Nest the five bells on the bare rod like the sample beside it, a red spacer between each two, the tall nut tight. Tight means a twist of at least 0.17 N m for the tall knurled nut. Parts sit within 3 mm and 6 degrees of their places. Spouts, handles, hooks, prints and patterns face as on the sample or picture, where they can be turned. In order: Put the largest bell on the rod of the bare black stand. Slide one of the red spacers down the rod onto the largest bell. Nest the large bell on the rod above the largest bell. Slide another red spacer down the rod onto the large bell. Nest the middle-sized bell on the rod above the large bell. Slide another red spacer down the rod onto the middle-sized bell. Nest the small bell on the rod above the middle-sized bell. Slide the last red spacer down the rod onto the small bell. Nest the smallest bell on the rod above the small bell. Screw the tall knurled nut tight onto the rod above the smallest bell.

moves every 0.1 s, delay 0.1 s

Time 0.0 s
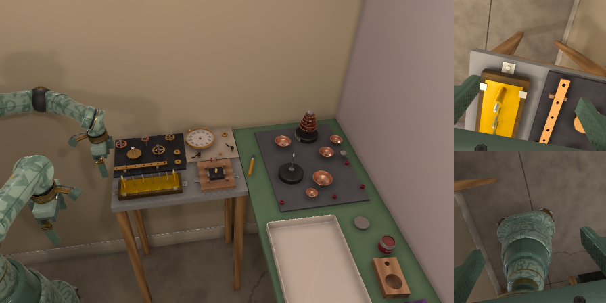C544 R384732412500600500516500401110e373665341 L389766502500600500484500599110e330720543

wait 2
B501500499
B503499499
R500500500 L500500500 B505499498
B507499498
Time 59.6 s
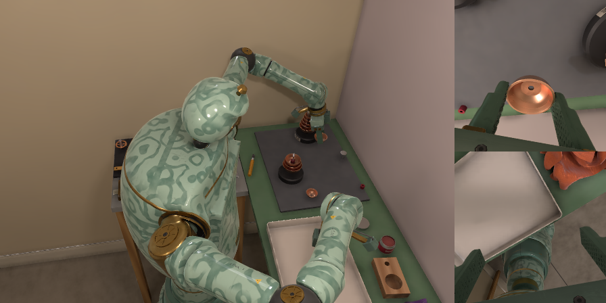C544 R565732382499600500481500402110e530665319 L592764537525597492530500595049e513687562

L459476462499515500500e476474500
L460478462499514500500e476475499
L459484461499511501500
L461490463499508501500
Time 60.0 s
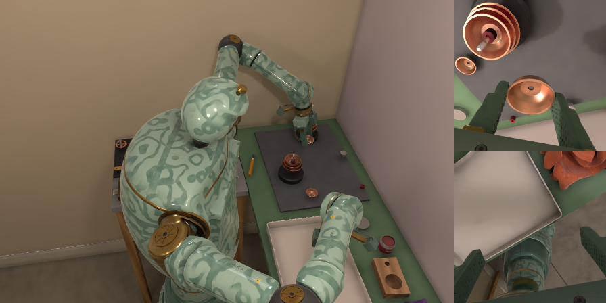C544 R565732382499600500481500402110e530665319 L575756522523597488547500588049e503676562

L470501473500505500500
L482511484
L492510492
L498504497
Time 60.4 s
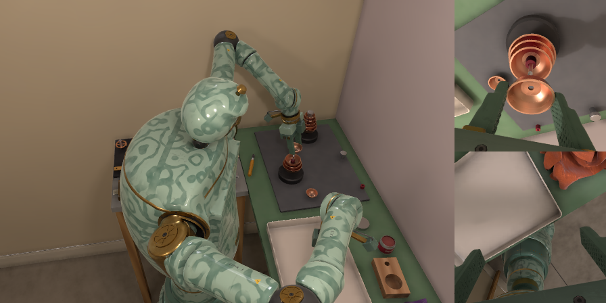C544 R565732382499600500481500402110e530665319 L566758514522597487551500586049e501674562

hold
hold
hold
L500501500
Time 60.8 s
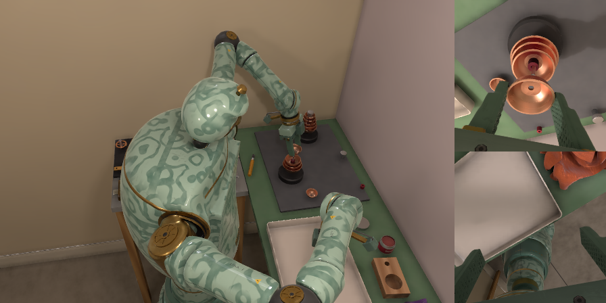C544 R565732382499600500481500402110e530665319 L566758514522597487551500586049e502674562

L500503500
L499505500
L499505501
L500504501
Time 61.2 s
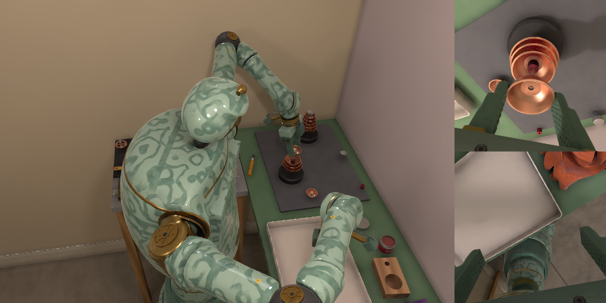C544 R565732382499600500481500402110e530665319 L566760514522597487551500586049e502675562

L500503500
hold
hold
hold
L499509500
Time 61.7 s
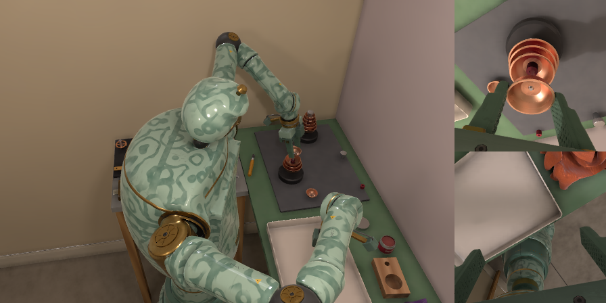C544 R565732382499600500481500402110e530665319 L566761514522597487551500586049e503675562

L500518500
L500519500
L500513500500500500512
L499507499
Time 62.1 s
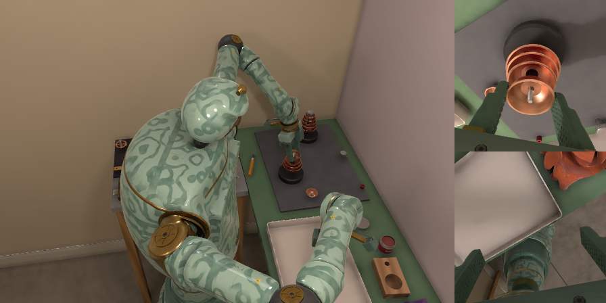C544 R565732382499600500481500402110e530665319 L566768514522597487551500586050e506679562

hold
hold
L500497500
L501487500
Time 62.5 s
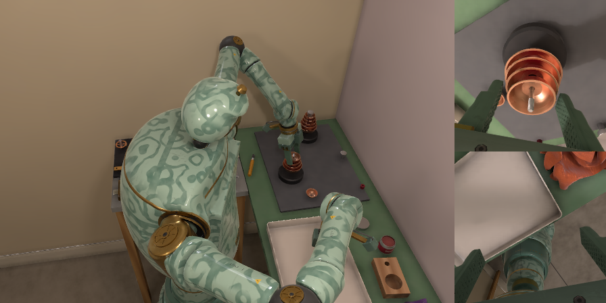C544 R565732382499600500481500402110e530665319 L566768514522597487551500586062e506679562

L505477499
L520477496500497501500
L536486492501495503500
L547498490501492504500
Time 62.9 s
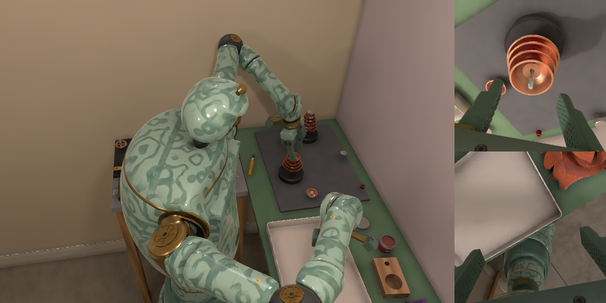C544 R564732382500600500481500402110e530665319 L571761513522597487549500587062e510682562

L552508489502489505468
L553513489502488505500e552559482
L552516488503488505500
L551518488503488505500
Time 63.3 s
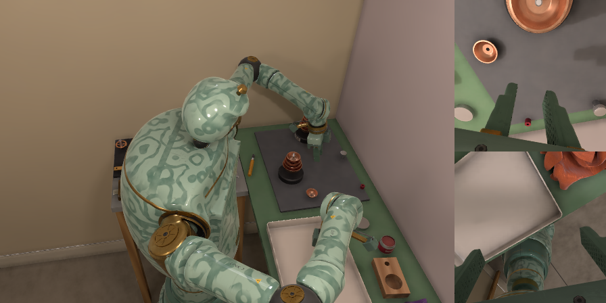C544 R565732382500600500481500402110e530665319 L593764508515599492535502594030e530706555

L551520488502488505500
L551521489502488505500
L550523490502488505500
L549524490502488504500
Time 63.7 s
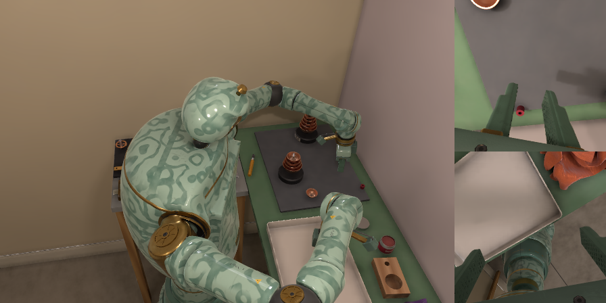C544 R565732382500600500481500402110e530665319 L614773502507600497519502598030e550718537

L546525489501488504500
L537524492501490504500
L525520495501493502500
L513512498
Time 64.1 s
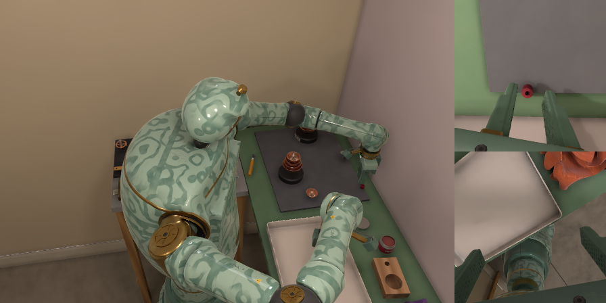C544 R565732382499600500481500402110e530665319 L631783497499600498503502600030e563721517

L505504501501499499500
hold
hold
hold
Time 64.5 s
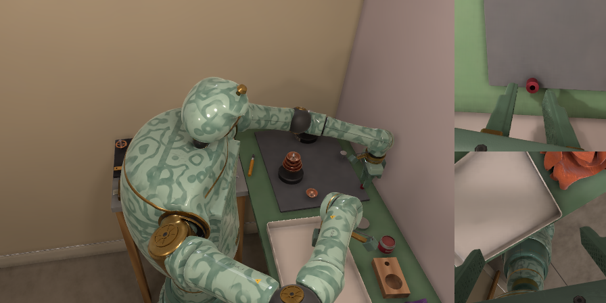C544 R565732382499600500481500402110e530665319 L633785497499600499501501600030e564721514

hold
L499506501
L499513502
L499514502
L500509501
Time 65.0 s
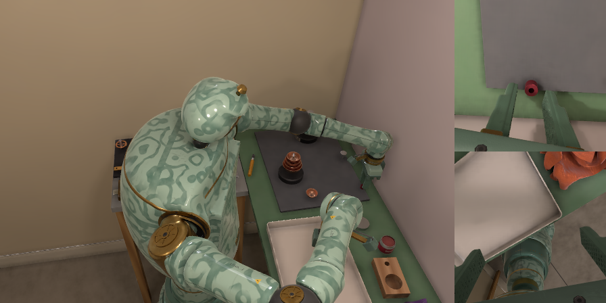C544 R565732382499600500481500402110e530665319 L633789498499600499501501600030e563723513

L500504500
hold
hold
L499500500500500500481
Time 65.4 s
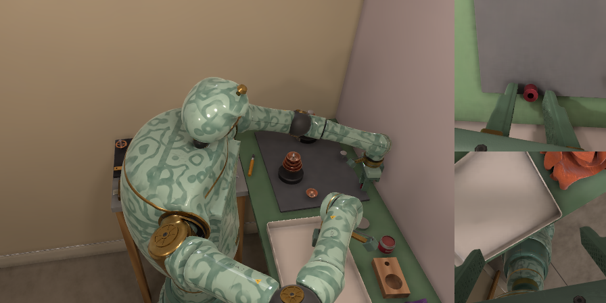C544 R565732382499600500481500402110e530665319 L633790498500600499501501600030e564723513

hold
hold
hold
L499497501
L495487502500502500500
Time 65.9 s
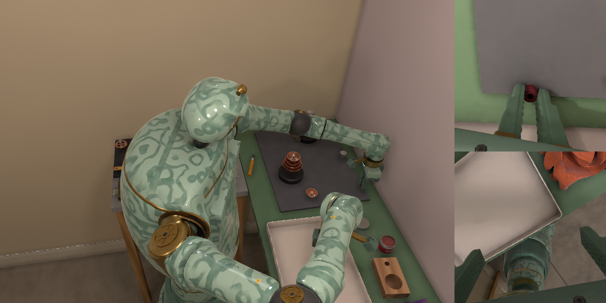C544 R565732382499600500481500402110e530665319 L633791498499600499501501600015e563723513

L488477503500503500500
L475470505500505500500
L463468508500507500500
L455469510500508500500
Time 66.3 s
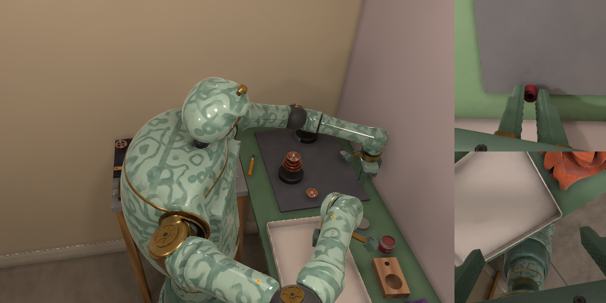C544 R565732382499600500481500402110e530665319 L626781499501600500507500600015e556721528

L451472510499508501500
L450474510499508502500
L450475511500508502500
L450476511500508501500
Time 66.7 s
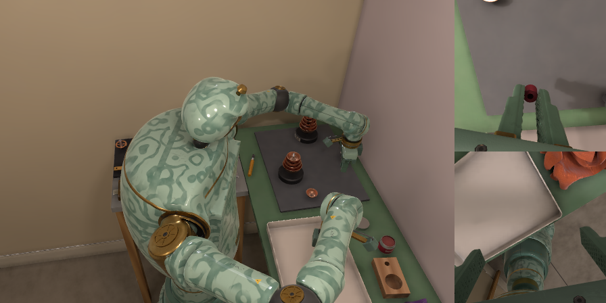C544 R565732382499600500481500402110e530665319 L606769504501600500519500598015e543713545

L449478511499508501500
L448479511499508501500
L448481511500508501500
L448484511500506501500
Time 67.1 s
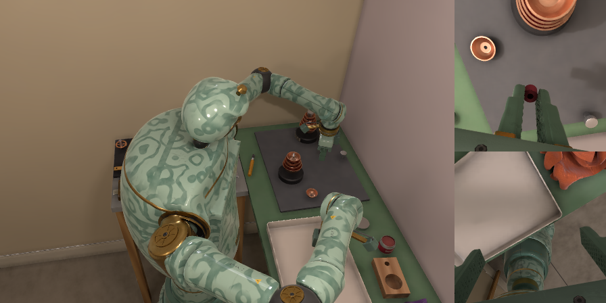C544 R565732382499600500481500402110e530665319 L583759510501600500531500595015e527701558

L450488510500504501500
L460497508
L473505505499501501500
L488506503
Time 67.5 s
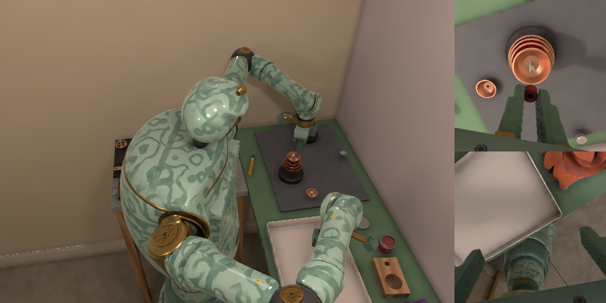C544 R565732382499600500481500402110e530665319 L567757514501600500535500594015e513687562

L496502501
hold
hold
L500500500
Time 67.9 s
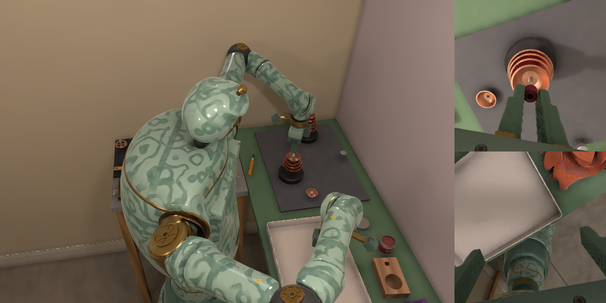C544 R565732382499600500481500402110e530665319 L565758515500600499535501594015e512686562

L501502500
L501504500
L500504500
L499504500
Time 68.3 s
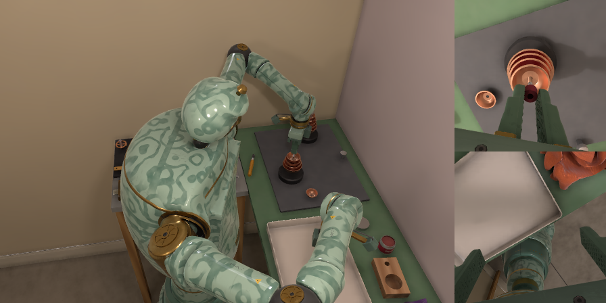C544 R565732382499600500481500402110e530665319 L565760515500600499535501594015e513687562

L499504500
L500504500
hold
hold
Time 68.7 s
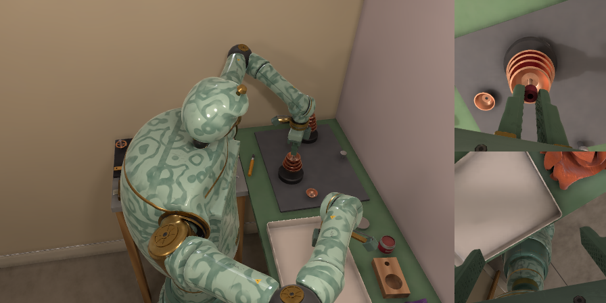C544 R565732382499600500481500402110e530665319 L566761515500600499535501594015e513687562

L499500500
hold
L499501500
L500507500
L500513500
L500514500
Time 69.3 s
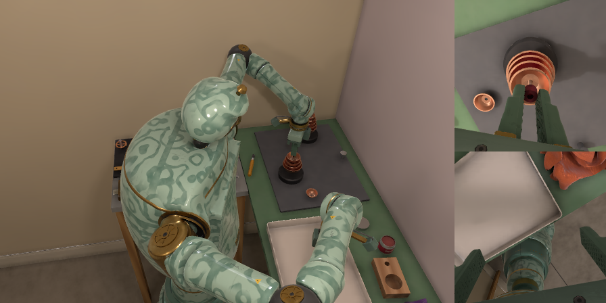C544 R565732382499600500481500402110e530665319 L565764515500600499535501594015e514688562

L500510500500500500510
L499505500500500500503
L500499500
L501488499
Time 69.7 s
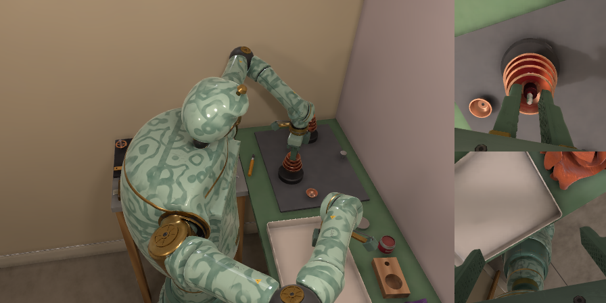C544 R565732382499600500481500402110e530665319 L565767515500600499535501594018e515689562

L503476498
L510474494
L519481488
L526500480
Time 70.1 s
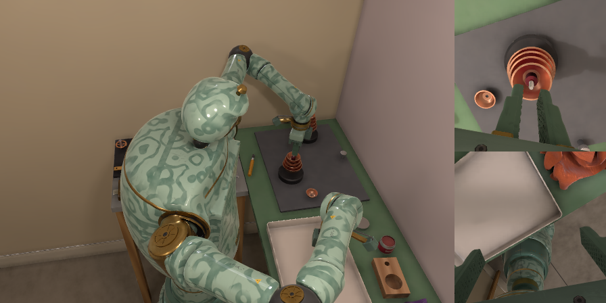C544 R565732382500600500481500402110e530665319 L568758513500600499535501594018e517691561

L530518473500500500540
L526531468e538542481
L520536466e533538479
L514538466e528534478
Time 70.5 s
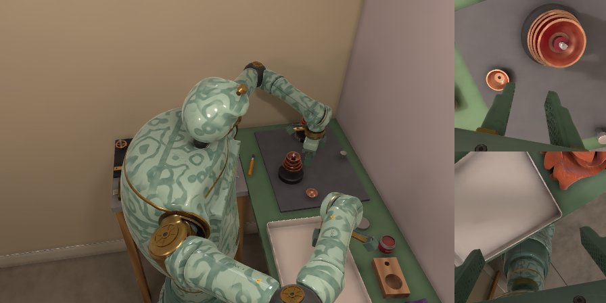C544 R565732382499600500481500402110e530665319 L579767501499600499535501594058e532708554

L509538468
L505534475
L501527483
L499515492
